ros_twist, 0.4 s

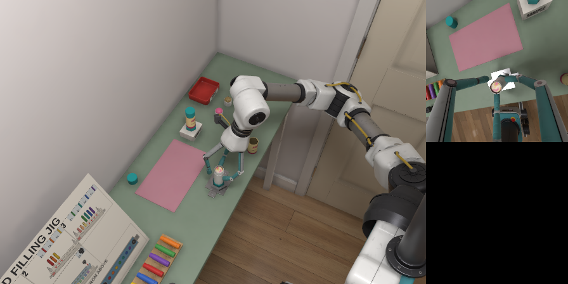R 552 -94 77, 19 22 -96, -61 -73 -30, 43, tips 0 -28 199, 24 14 199, -24 14 199. Base. Camera 164 471 1161, 35 -48 -81, -81 -59 0

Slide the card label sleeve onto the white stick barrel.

twist: {linear: {x: -0.018, y: -0.154, z: 0.136}, angular: {x: 0.24, y: -0.54, z: -0.59}}
gripper: {position: 0.050}
thumb: {thumb_x: 0.000, thumb_y: 0.000, thumb_z: 0.000}
index: {index_x: 0.000, index_y: 0.000, index_z: 0.000}
middle: {middle_x: 0.000, middle_y: 0.000, middle_z: 0.000}
cmd_vel: {linear: {x: 0.000, y: 0.000}, angular: {z: 0.000}}
